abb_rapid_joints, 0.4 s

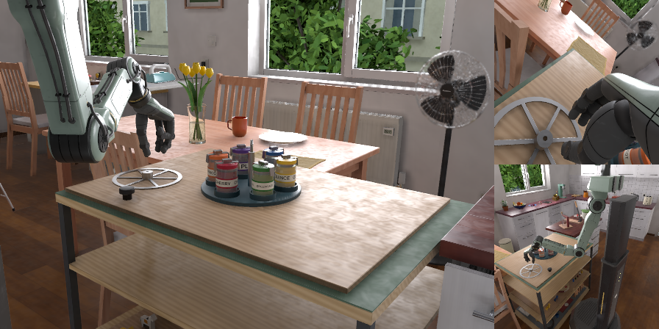R joints -40 12 101 -17 -81 27, 544 329 107, -1 0 -100, 98 18 -1, 38, tips 19 28 149, 31 85 150, 8 85 150, -13 49 80. Torso joints 772. Base. Camera -305 -811 457, 71 65 -27, 67 -74 1
MoveAbsJ [-39.7,12.3,101.1,-17.4,-80.9,27.2], vmax, fine, tool0;
g_MoveTo 38.0;
Set_thumb [19.4,27.7,148.7];
Set_index [30.9,84.7,150.4];
Set_middle [8.4,85.0,149.8];
Set_ring [-13.1,48.5,79.5];
Set_torso [771.9];
Set_base [0.0,0.0,0.0];

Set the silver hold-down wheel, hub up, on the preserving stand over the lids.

MoveAbsJ [-42.5,11.8,96.0,-18.7,-75.9,30.4], vmax, fine, tool0;
g_MoveTo 48.2;
Set_thumb [19.4,22.7,148.8];
Set_index [30.9,89.7,150.3];
Set_middle [8.3,90.0,149.8];
Set_ring [-13.1,48.5,79.6];
Set_base [0.1,0.0,0.0];
